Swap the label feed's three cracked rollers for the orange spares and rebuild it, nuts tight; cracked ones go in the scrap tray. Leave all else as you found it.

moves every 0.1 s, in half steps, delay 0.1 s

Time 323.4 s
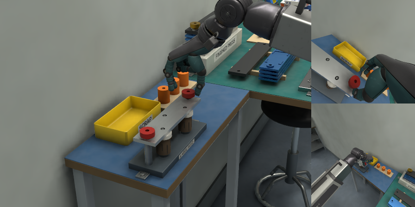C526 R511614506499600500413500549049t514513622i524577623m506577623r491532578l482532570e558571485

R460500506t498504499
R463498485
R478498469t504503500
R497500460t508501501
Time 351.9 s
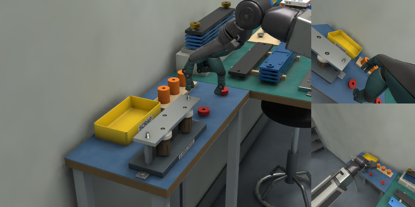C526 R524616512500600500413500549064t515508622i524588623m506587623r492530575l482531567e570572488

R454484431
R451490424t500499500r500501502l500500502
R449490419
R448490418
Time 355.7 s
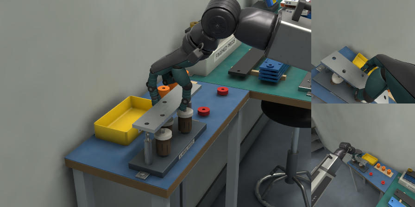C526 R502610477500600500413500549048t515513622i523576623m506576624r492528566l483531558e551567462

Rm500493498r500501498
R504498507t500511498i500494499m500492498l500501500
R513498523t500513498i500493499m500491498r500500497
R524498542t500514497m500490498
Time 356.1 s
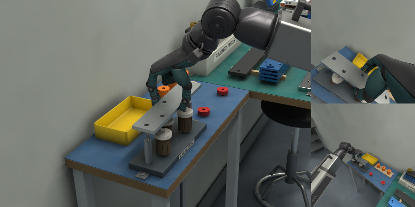C526 R503610478500600500413500549048t515514622i524576623m506576623r492529565l483531558e552567463

R535498563t501519496i499491499m500488497l501500500
R544500579t501520496i499490499
R549500585
R549498585
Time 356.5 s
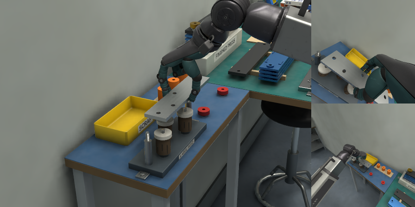C526 R511610493500600500413500549047t515514622i524576623m506576623r492529564l483531557e560568476

R549498588501498499500t500518496i499491499
R549498588
R549498585t500517496i499492499m500489497
R549500585t501517497
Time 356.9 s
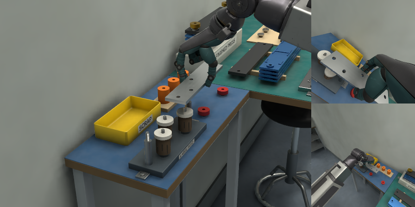C526 R522610512500600500412500548047t515514622i524576623m507576623r492529564l483531557e569568492

R545502578
R540510569m499489497
R528526550
R517544531
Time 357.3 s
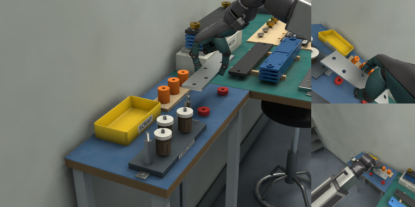C526 R531612528500600500412500548047t515514622i523576623m506576623r492529564l483531557e576570504

R508562515
R504570504t501518496i500491499
R500566500
R500552500
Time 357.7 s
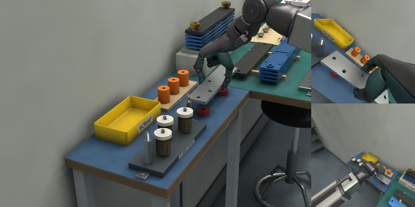C526 R533626530500600500412500548047t515514622i524576623m506576623r492529564l483531557e577582505

R500532500
R501516501
hold
hold
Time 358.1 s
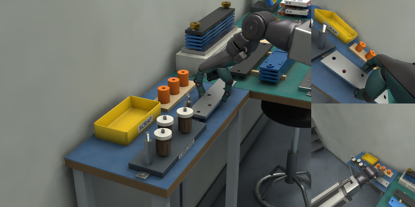C526 R532633530500600500412500548047t515514622i524576623m506576623r492529564l483531557e577586504

hold
Rt500511498i499495499m500493498
Rt500503500i500499500m500498500r500500499
Rt500499500i500501500m500501500r500500499l499500500
Rr499500500l499500500
Rt500499500m500501500r499500500l501500500
R499498501r500500501l501500500
R499480501r501500500
R501458501
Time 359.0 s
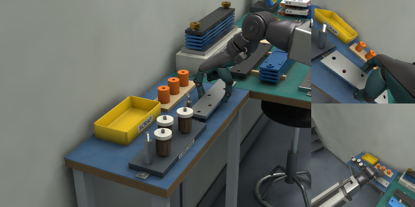C526 R532632530500600500412500548051t515511623i524578623m506578623r492529565l483531557e577585504

R501436501t500501500i500501500r500500501l500500502
R497422497t500503499m500502499r499501507l500500508
R491432484t500504499r499501506l500500505
R482452468i500501500m500501500l500501506
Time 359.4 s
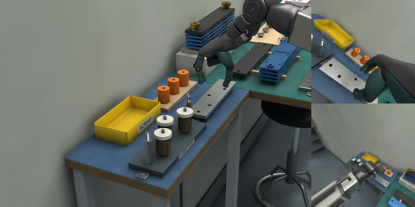C526 R532616528500600500412500548050t515514622i524578623m506579623r492530570l483531562e576572503

R472472445t500502500r499501503l500500503
R462488424l500500506
R457494415r500501503l500500505
R457494413r500501503l500501505
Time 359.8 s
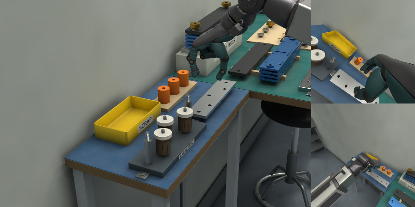C526 R525612515500600501412500548048t515516622i524579623m506579623r491531574l482531566e570569490

R456494411r500501503l500501502
R457494415l500501502
R463502426r500500501l500501502
R469512439
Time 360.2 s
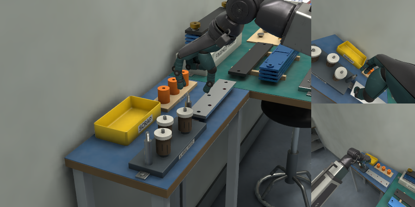C526 R516611495500600501412500548048t515516622i524579623m506579623r491532578l482532569e563569474

R481526461
R491536481
R497536494
R500536500
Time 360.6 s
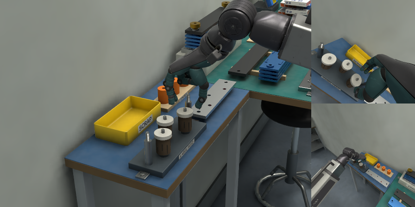C526 R512617487500600501412500548048t515516622i524579623m506579623r491532578l482532570e561574469

R500532503
R500530503
R500520503
R501510501
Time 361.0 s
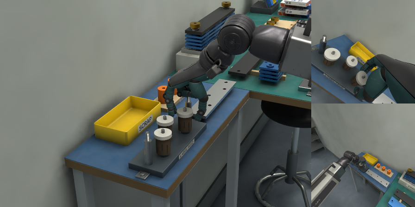C526 R512624487500600500412500548048t515516622i524579623m506579623r491532578l482532570e561579469

R501504501
R500502503
hold
hold
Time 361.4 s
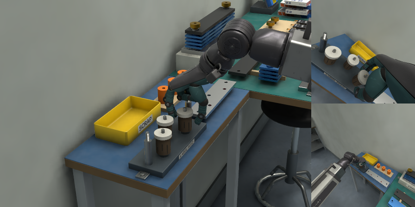C526 R512625487500600500412500548048t515516622i524579623m506579623r491532578l482532570e561580469

Rt500501500i500498500m500497500
Rt500504500i500495500m500494500
Rt500508500i500492500m500491500
Rt500510500i500495500m500494500
Rt500508500i500496500m500494500
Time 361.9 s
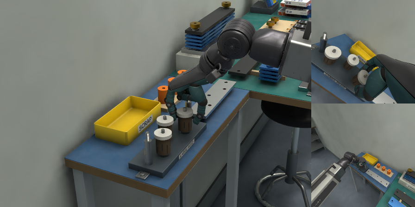C526 R512625487500600500412500548032t515524622i524572623m506571623r491532578l482532570e561580469

Rt500503500i500496500
Ri500498500m500499500
Rt500504499i499499500m500498499r500499499l501500500
Rt501511497i499497499m500495498r500499496l501499497
